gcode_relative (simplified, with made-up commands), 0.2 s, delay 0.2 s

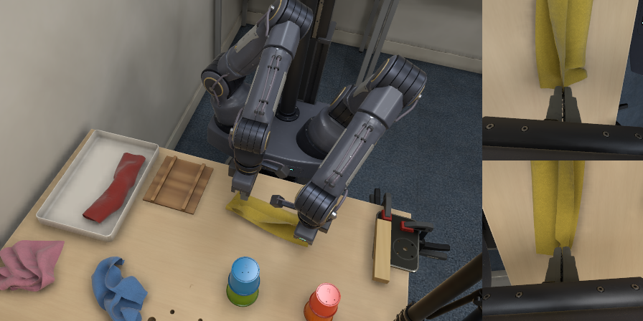R 414 -15 82, 0 0 -100, 100 0 0, 1. L 439 168 56, -33 5 -94, -93 13 33, 2. Base. Camera 1049 124 988, -63 -16 -76, -31 95 6

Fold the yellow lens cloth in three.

T1 G91 G1 X0.0 Y0.0 Z0.0 A0.0 B0.0 C0.0 S5.4
T2 G91 G1 X3.2 Y-0.1 Z4.1 A-0.7 B-4.9 C0.0 S2.8
